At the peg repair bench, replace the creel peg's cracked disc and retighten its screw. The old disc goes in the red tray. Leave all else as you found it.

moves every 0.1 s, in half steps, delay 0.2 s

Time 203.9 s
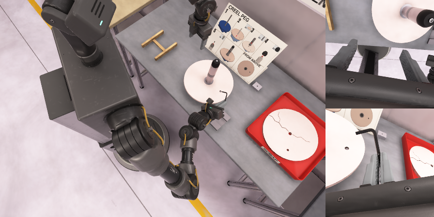C570 R578736342573540555568449447005e520708237 L532683405501600500553499415080e485576434

R507554460491512554500e559444488 L468494507e484498522
R507556458491512554500e559452505 L484496503e494502513
R505558458488512557500 L496500501
R502556461488512555500
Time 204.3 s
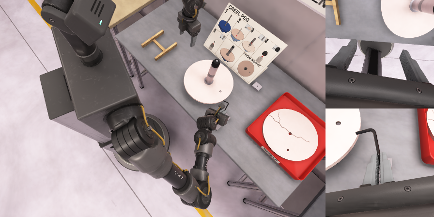C570 R580748333557568546578474442005e531698234 L523681407501600500553499415080e481575439

R500550468491510548500
R498544480494508532500
R497536491497504516500
R497534497500500506500
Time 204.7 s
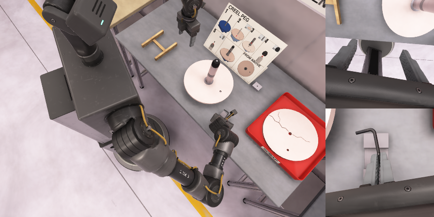C570 R581759325533587537577498437005e538695239 L523681407500600500553500415080e481575439

R497530501
R499524502500500500500
R499516502
R500510500
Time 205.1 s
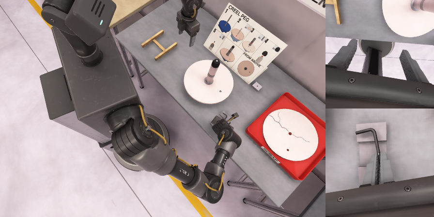C570 R581766324529588537577501436005e536697241 L523681407500600500553500415080e481575439

hold
hold
hold
R499500502500500500523
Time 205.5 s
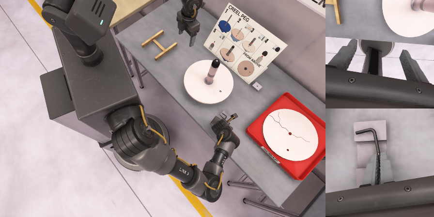C570 R581768325529588536577501436005e536697241 L523681407500600500553500415080e481575439

hold
hold
R500498500
hold
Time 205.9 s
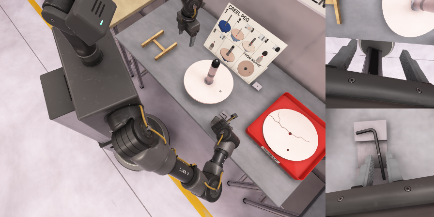C570 R580768325529588536577501436028e536697241 L523681407500600500553500415080e481575439

R499492497
R496482494503500497540
R491462489506500494540
R485440481509500492540
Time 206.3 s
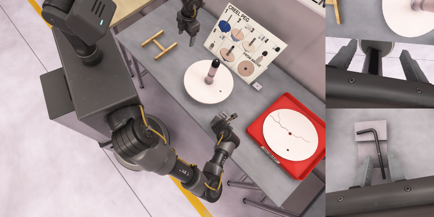C570 R580766324530588537577501436028e536697240 L523681407500600500553500415080e481575439

R480418472511500493539
R471402465508500494500
R471410467506500496500
R479432474505500497500
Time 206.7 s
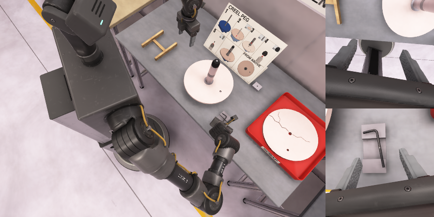C570 R576750319534584542577501436081e534690228 L523681407500600500553500415080e481575439

R490462486
R497486497
R500498500500498500500
hold
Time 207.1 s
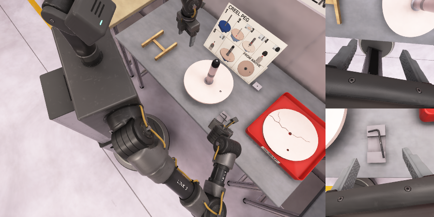C570 R573740315536582544577501436080e534684223 L523681407500600500553500415080e481575439

hold
hold
hold
hold
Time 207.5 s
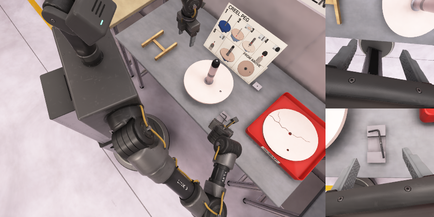C570 R573741315535582545577501436080e534684223 L523681407500600500553500415080e481575439

hold
hold
hold
hold
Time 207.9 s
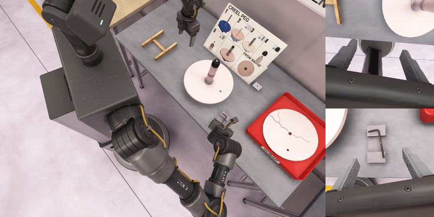C570 R573741315535582544577501436080e534684223 L523681407500600500553500415080e481575439

hold
hold
hold
hold
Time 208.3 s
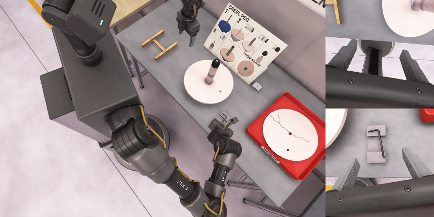C570 R573741315535582544577501436080e534684223 L523681407500600500553500415080e481575439

done
